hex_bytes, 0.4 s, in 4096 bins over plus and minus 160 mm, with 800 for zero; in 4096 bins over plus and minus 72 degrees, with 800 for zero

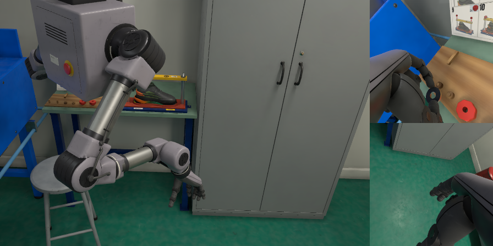R 25 844 883, -14 96 -26, 63 29 72, 96, tips 15 -12 123, 26 105 124, 5 106 125, -16 106 122, -40 102 103. L -570 813 1670, -2 100 -3, 94 1 -35, 12, tips 16 -26 109, 22 -62 109, 5 -45 64, -12 -42 58, -27 -39 52. Base. Camera 1691, 2 51 86, 100 -4 0

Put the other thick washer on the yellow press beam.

8008008008008008000008008008008008008008008008008008008008008008009BDB1251E8287E2987FFF800800800800800800800800800800800800800800800800800800
